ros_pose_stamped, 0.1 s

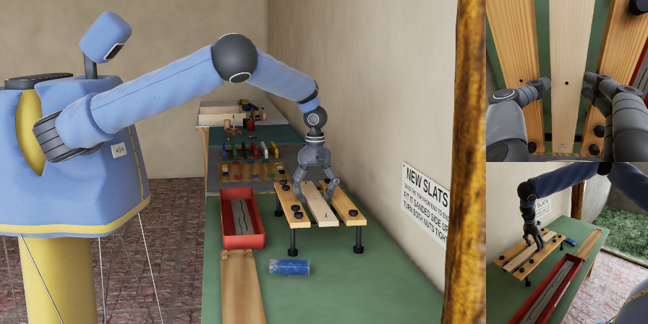R 762 119 123, 0 1 -100, -96 -27 0, 56, tips 0 -40 176, 15 38 178, -15 38 178. Base. Camera 925 -1608 650, -22 95 -23, 97 22 -3
pose: {position: {x: 0.7616, y: 0.1187, z: 0.1234}, orientation: {x: -0.797, y: 0.605, z: 0.003, w: 0.002}}
gripper: {position: 0.0558}
thumb: {thumb_x: 0.0000, thumb_y: -0.0403, thumb_z: 0.1761}
index: {index_x: 0.0152, index_y: 0.0379, index_z: 0.1777}
middle: {middle_x: -0.0152, middle_y: 0.0381, middle_z: 0.1778}
base: {forward: 0.0000, left: 0.0000, turn_left: 0.000}

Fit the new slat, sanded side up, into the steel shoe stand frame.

pose: {position: {x: 0.7618, y: 0.1187, z: 0.1331}, orientation: {x: -0.797, y: 0.604, z: 0.003, w: 0.002}}
gripper: {position: 0.0584}
thumb: {thumb_x: 0.0000, thumb_y: -0.0408, thumb_z: 0.1760}
index: {index_x: 0.0152, index_y: 0.0388, index_z: 0.1777}
middle: {middle_x: -0.0152, middle_y: 0.0401, middle_z: 0.1778}
